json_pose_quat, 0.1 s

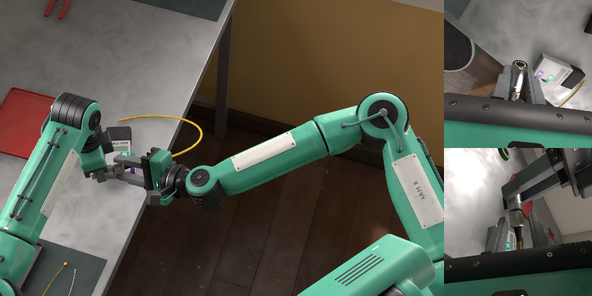R 618 263 133, 67 68 -30, 43 -2 90, 32. L 622 311 137, 0 -10 -99, 100 -3 1, 22. Camera -179 367 1345, 53 -22 -82, -33 -94 4
{"right": {"position": [0.618, 0.263, 0.133], "rotation": [0.131, 0.421, 0.686, 0.578], "gripper": 0.032}, "left": {"position": [0.622, 0.311, 0.137], "rotation": [0.039, 0.718, 0.694, -0.035], "gripper": 0.022}}

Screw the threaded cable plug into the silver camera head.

{"right": {"position": [0.619, 0.263, 0.133], "rotation": [0.131, 0.422, 0.686, 0.578], "gripper": 0.009}, "left": {"position": [0.622, 0.310, 0.137], "gripper": 0.000}}
